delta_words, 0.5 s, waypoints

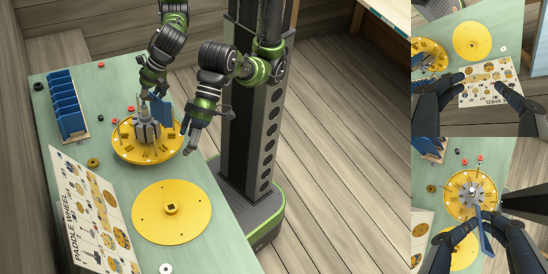R -170 945 1115, -7 96 28, 74 -14 66, 1, tips 0 -9 145, 12 9 147, -12 9 146. L -52 839 813, -35 94 0, 0 0 -100, 52, tips 0 35 145, 12 -34 146, -12 -34 147. Base. Camera 1230, 0 71 70, 100 1 0

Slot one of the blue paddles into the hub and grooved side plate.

R right 1 down 20 near 4 ccw 1 close 1t500521489i500482491m500481491 L away 1 tipaway 0 close 1t500500500i500500500m500500500 B499500500
